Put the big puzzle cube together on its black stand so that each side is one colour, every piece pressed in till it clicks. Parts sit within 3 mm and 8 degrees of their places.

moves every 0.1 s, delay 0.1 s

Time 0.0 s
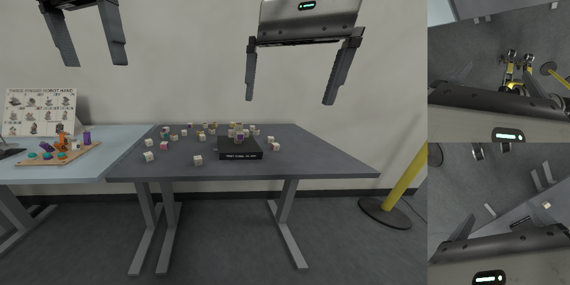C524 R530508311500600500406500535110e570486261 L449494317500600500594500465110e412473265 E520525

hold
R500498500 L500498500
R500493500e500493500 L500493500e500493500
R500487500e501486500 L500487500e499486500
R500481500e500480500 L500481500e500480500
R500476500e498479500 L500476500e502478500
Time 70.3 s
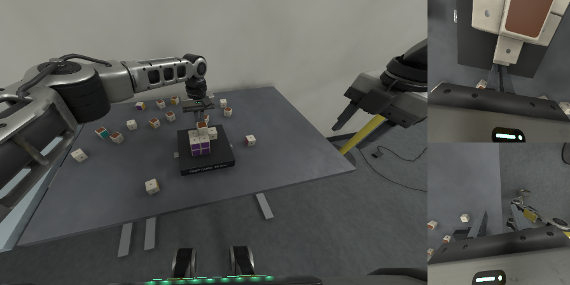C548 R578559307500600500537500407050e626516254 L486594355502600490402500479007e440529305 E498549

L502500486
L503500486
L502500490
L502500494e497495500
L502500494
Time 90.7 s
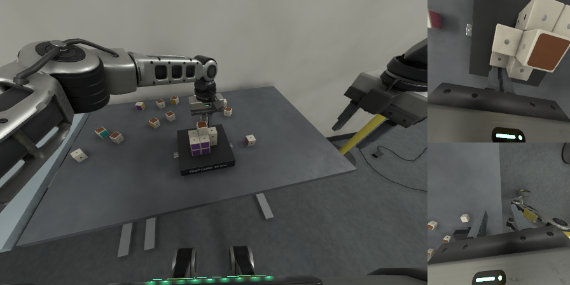C548 R578559307500600500537500407050e626516254 L494594351502600492402500478006e444523304 E498549

L501500502
L498500509498499500500
L485497513499492501500
L470495509500483502540
L455496499501475502540e458486498
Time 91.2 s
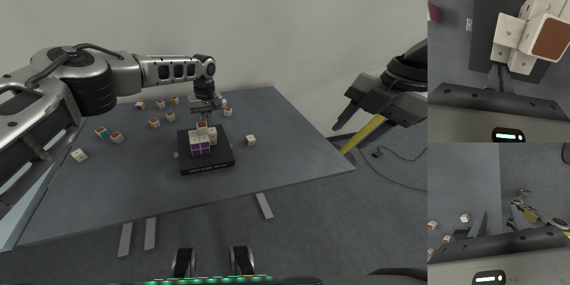C548 R578559307500600500537500407050e626516254 L491594354502599490404499473007e446524305 E498549

L447498489501470503523e446482493
L443499484501469503500e444482488
L443500483500469503500
L443500483500468502500
L443500484501468502500e454489477
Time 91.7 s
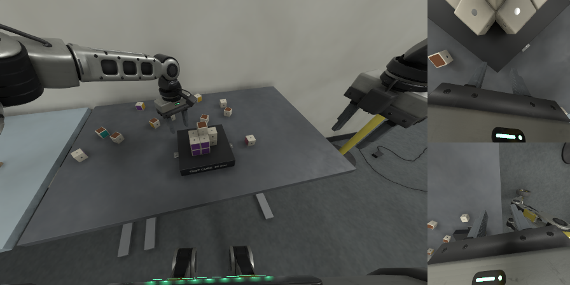C548 R578559307500600500537500407050e626516254 L463593349501600493431496428051e419517300 E498549

L442500485501468503500
L443500486500468502500
L442500487500468502500
L442500488501468502500
L442500488501468502500
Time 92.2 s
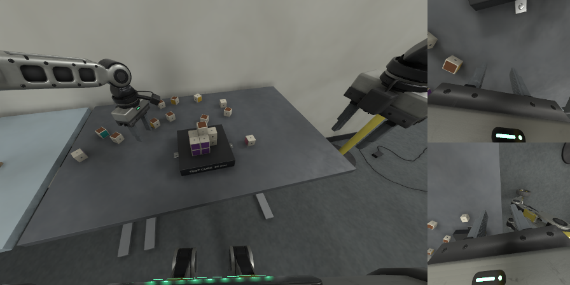C548 R578559307500600500537500407050e626516254 L432593341501600496485496401051e396513286 E498549

L442499488500469502500
L442500488500469501500e475512471
L442500488501468501500
L441500488501468502500
L443499489501469502500
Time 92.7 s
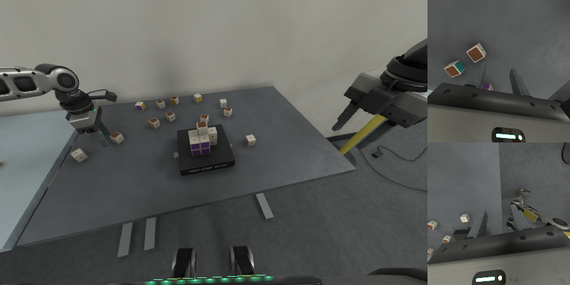C548 R578559307500600500537500407050e626516254 L400592335501600498544498410051e381517269 E498549

L451500490501472501500
L461502491501478500500
L478506495501488500500
L493510499
L499508500500500501500
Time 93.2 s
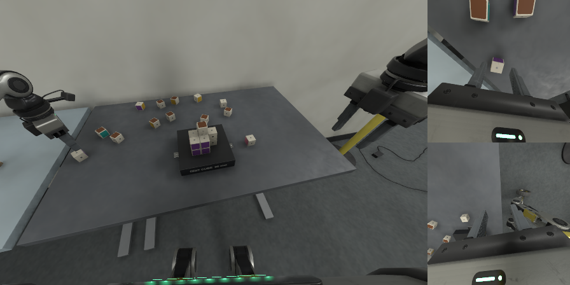C548 R578558307500600500537500407050e626516254 L377593330501600500578499438051e376520260 E498549

L500503500
hold
hold
L500511501
L500521500
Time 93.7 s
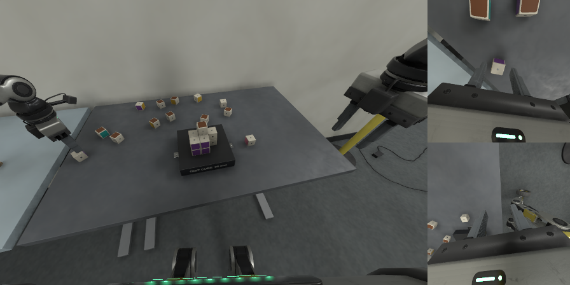C548 R578559307500600500537500407050e626516254 L377596330500600500578500438051e376521260 E498549

L500518500
L500508500500500500469e502498504
Le501497502
L500500500
hold
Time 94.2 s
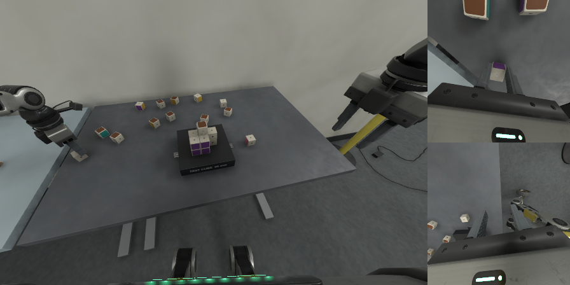C548 R578558307500600500537500407050e626516254 L377602330500600500578500438031e377522262 E498549

L500498500
L501486500499501499500
L502472500498503497500
L508459500497505493500
L514450501495507491500
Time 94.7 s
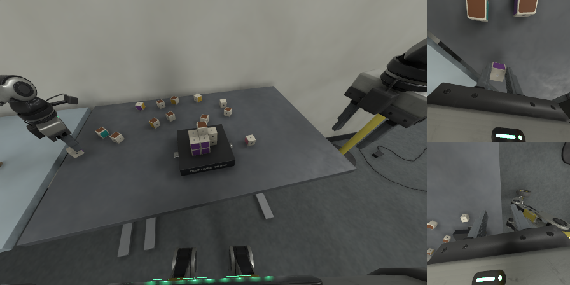C548 R578558307500600500537500407050e626516254 L378594330503600498576496436030e376521261 E498549

L522448501494509488500
L530451501494510486500e508485512
L536456501494510485500e510485515
L542461502494511484500
L547467502494512482500
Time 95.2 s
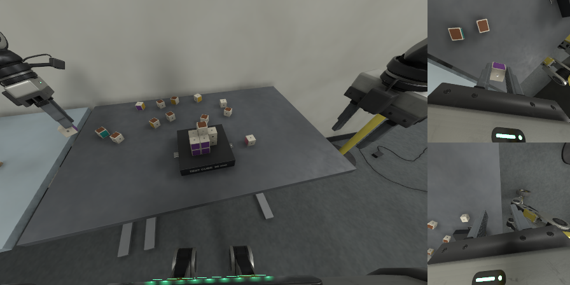C548 R578558307500600500537500407050e626516254 L393568330526596486560472425030e379514265 E498549

L550473501494512481500
L552479501495511480500
L554484502496511479500e513502517
L556489502497511478500e513505517
L557494502498510478500e513508518
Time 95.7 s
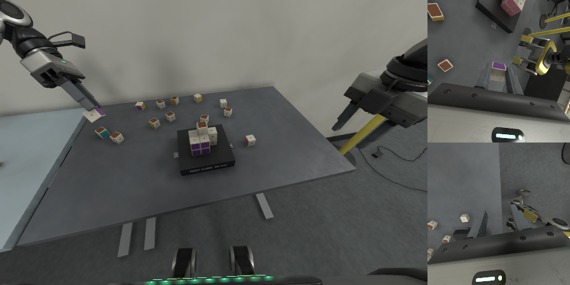C548 R578559307500600500537500407050e626516254 L421555331553579469528449419030e386513275 E498549

L554498502498508479500
L548499502499507481500
L538500501499505485500
L526500501500503489500
L513500501500502494500
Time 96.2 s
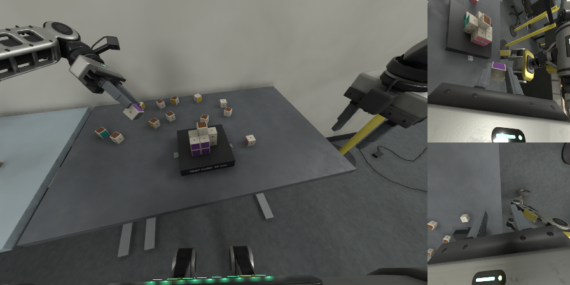C548 R578559307500600500537500407050e626516254 L446554332571556458498442418030e393519284 E498549

L504501500
hold
hold
hold
hold
L510500498507504501500
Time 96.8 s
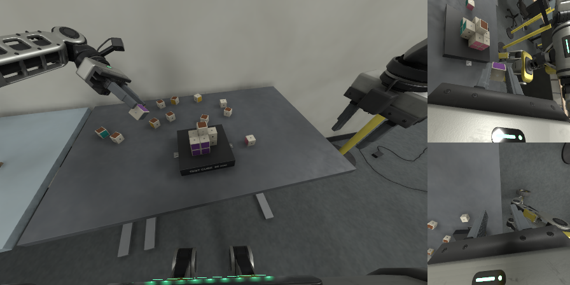C548 R578559307500600500537500407050e626516254 L448554332573554457495443418030e394521285 E498549

L521500496516509502500
L533499494523514503500
L540499494527518504500
L543500493528522506500e512484507
L543500492528523507500e517482511
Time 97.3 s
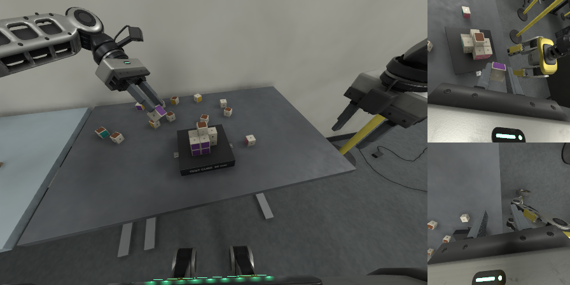C548 R578559307500600500537500407050e626516254 L464554330559572465475474407030e395518286 E498549

L543501492526524507500e522482513
L543502491524525508500
L543507489521526509500
L542511487519526509500
L541516485517526510500e539488515
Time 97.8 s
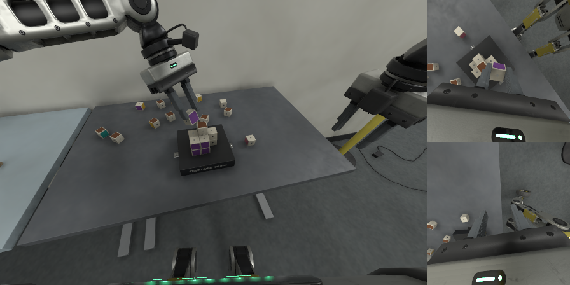C548 R578559307500600500537500407050e626516254 L487557324533592480434507425030e408509293 E498549

L540522484516526511500e544489514
L535532489514527512500e546497514
L527540496512527512500e546506513
L510541506509522510500e531511509
L495536513506516508500e514512505
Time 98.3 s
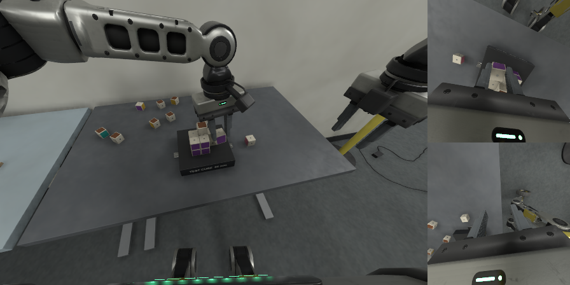C548 R578559307500600500537500407050e626516254 L505573319506600496405504468030e432506301 E498549

L492525510504508504500
L496517504
L499508500500500500500
hold
L500500500500500500500
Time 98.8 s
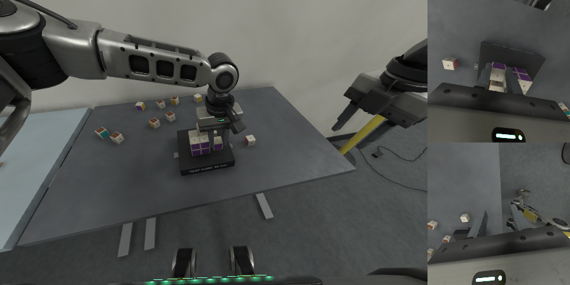C548 R578559307500600500537500407050e626516254 L503583323500600500402500479030e436511303 E498549

hold
L500502500
L498514500
L496525501
L496522501
L497513501
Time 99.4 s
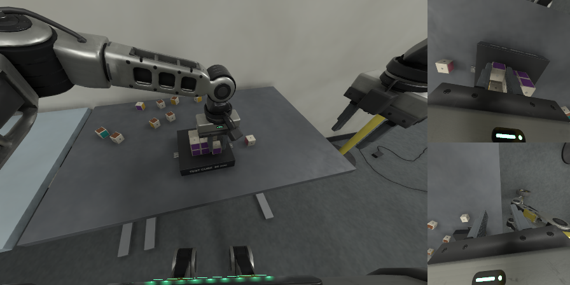C548 R578559307500600500537500407050e626516254 L502590323500600500402500479030e435514303 E498549

hold
L500502501500500500514
L500500501500500500509
hold
hold
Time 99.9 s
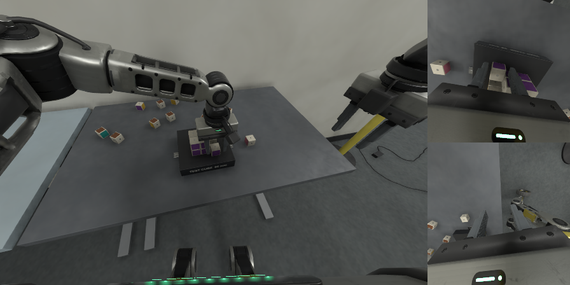C548 R578559307500600500537500407050e626516254 L501592323500600500402500479044e435517303 E498549

hold
L500500500
hold
hold
L501501498
L503502491503500501500
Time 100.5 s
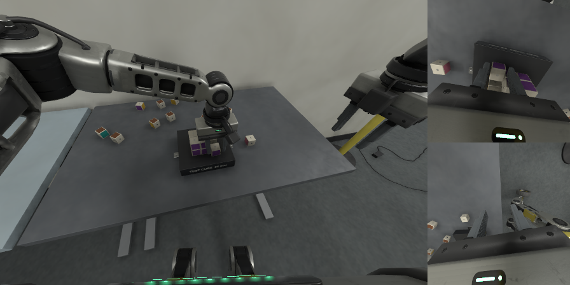C548 R578559307500600500537500407050e626516254 L501592323500600500402500479039e435516303 E498549

L505504484505500501500e505491499
L504504488506500501500e506490499
L501504496506500501469e506496500
L500502500504500501500
L500501500
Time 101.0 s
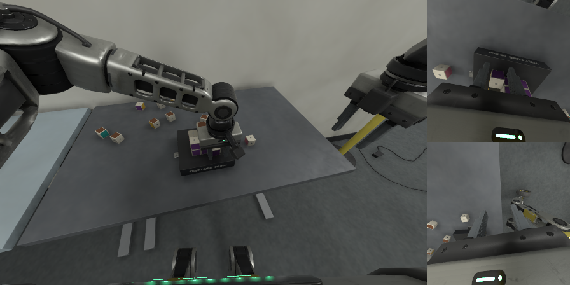C548 R578559307500600500537500407050e626516254 L503594319498600509402500478039e437513303 E498549

hold
hold
hold
L500500502
L498500509
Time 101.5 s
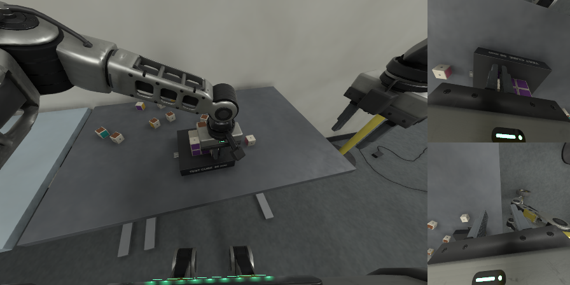C548 R578559307500600500537500407050e626516254 L503594319498599510402500479007e437513303 E498549

L497500515
L496501514
L496501509
L495500506
L494499505
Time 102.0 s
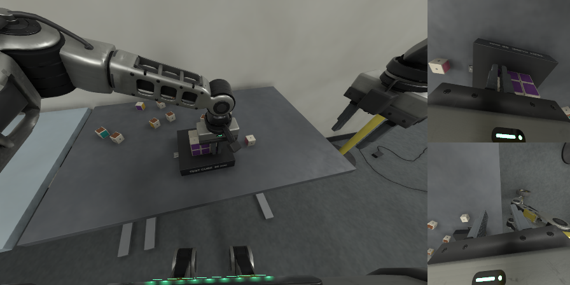C548 R578559307500600500537500407050e626516254 L501595324498600509402500479007e437515304 E498549

L494499505
hold
hold
hold
L500500498
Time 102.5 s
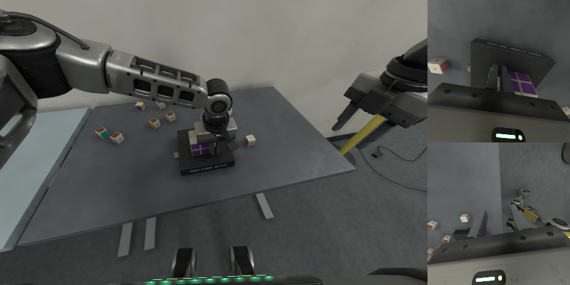C548 R578559307500600500537500407050e626516254 L500594324498600508402500479007e435515304 E498549

L501496491
L502479487501497500500
L498459490500493500540e491473493
L482452499499488499540e479471489
L466454508499485498538e466477486
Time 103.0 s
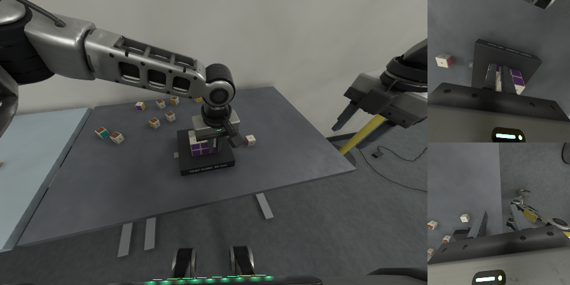C548 R578559307500600500537500407050e626516254 L499583320498600509404501472028e433509302 E498549

L452463515499483498500e457484483
L445474518499482499500e455491481
L441485519499480499500e456498480
L439492518499480498500e459502479
L437497517498480499500e461504477
